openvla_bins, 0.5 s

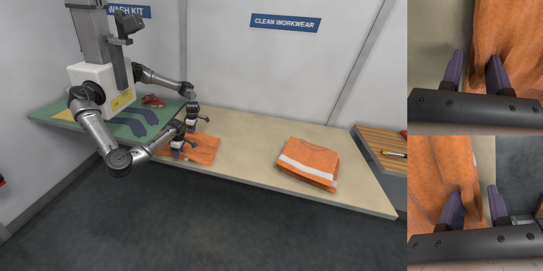R -141 99 1103, -5 82 57, -26 54 -80, 36. L -80 -31 1299, -5 82 57, -26 54 -80, 36. Base. Camera 1555, 5 -82 -57

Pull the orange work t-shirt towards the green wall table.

137 100 107 130 112 119 99 136 101 106 126 143 137 96 128 128 128
